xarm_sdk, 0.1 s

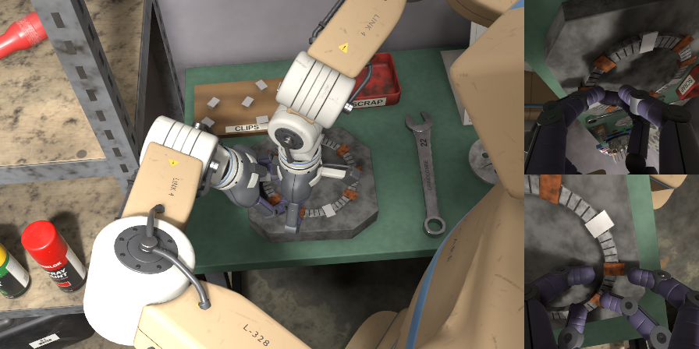R 349 -27 49, 0 0 -100, -35 94 0, 31, tips 0 -24 130, 0 23 131. L 383 -30 75, -27 -51 -82, 60 -75 27, 13, tips 0 15 146, 0 -15 147. Base. Camera 74 376 896, 36 -42 -83, -81 -58 -6
right.set_servo_cartesian([348.9, -27.5, 49.3, -179.9, 0.0, -159.5])
right.set_gripper_position(208)
right.move_thumb(0.0, -24.4, 130.0)
right.move_index(0.0, 23.1, 130.7)
left.set_servo_cartesian([383.4, -29.8, 75.0, 161.8, 30.5, 29.1])
left.set_gripper_position(91)
left.move_thumb(0.0, 15.4, 146.1)
left.move_index(0.0, -14.6, 146.5)
base.move(0.0, 0.0, 0.0)

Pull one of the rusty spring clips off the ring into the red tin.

right.set_servo_cartesian([348.7, -27.3, 44.5, -180.0, 0.0, -159.5])
right.set_gripper_position(210)
right.move_thumb(0.0, -24.2, 130.2)
right.move_index(0.0, 23.8, 130.9)
left.set_servo_cartesian([383.3, -29.8, 75.0, 161.9, 30.5, 29.2])
left.move_thumb(0.0, 15.9, 145.9)
left.move_index(0.0, -14.5, 146.8)
base.move(0.0, -0.1, 0.0)
